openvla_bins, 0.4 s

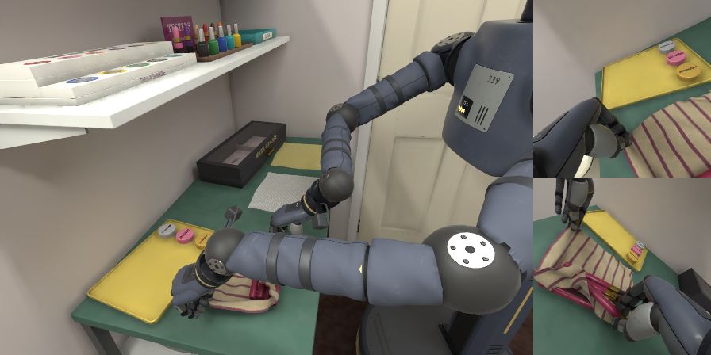R 47 175 723, 1 86 51, -95 -14 26, 9, tips 16 34 124, 21 59 126, 4 56 126, -12 53 122, -28 53 109. L -131 254 606, 16 74 65, 98 -4 -19, 0, tips 17 -40 125, 17 -51 125, 4 -48 126, -13 -47 122, -28 -49 109. Base. Camera 1021, -6 -86 -50

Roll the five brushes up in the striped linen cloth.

136 126 118 128 121 124 0 128 128 128 128 128 128 128 128 128 128 128 128 128 128 128 128 128 128 128 128 128 0 128 128 128 128 128 128 128 128 128 128 128 128 128 128 128 128 128 128
